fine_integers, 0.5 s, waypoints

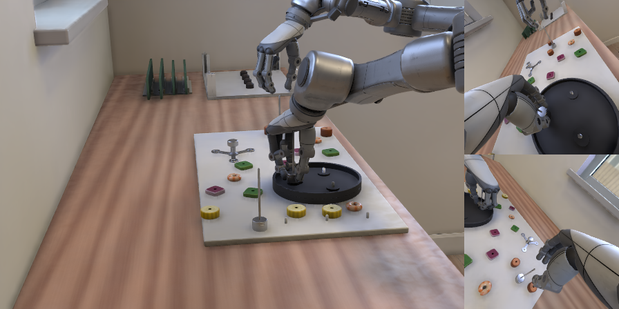R 608 -360 143, 0 0 -100, 92 39 0, 32, tips 15 27 134, 26 75 135, 7 75 135, -11 44 72. L 629 -39 43, -1 2 -100, -44 90 2, 16, tips 16 -34 134, 25 -67 135, 6 -67 135, -11 -45 62. Base. Camera 824 1086 473, -7 -94 -32, -100 8 -3
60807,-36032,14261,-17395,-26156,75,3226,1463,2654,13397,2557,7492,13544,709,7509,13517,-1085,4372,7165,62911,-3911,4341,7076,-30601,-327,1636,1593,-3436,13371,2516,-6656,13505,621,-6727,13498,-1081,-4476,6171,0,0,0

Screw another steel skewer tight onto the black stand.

60806,-36011,14155,-17386,-26153,94,3214,1443,2633,13398,2570,7471,13460,734,7496,13535,-1085,4372,7175,63137,-3878,4348,-6663,-30686,-150,186,1760,-5355,12710,2399,-5738,13218,580,-5723,13049,-1081,-4696,6030,0,8,5
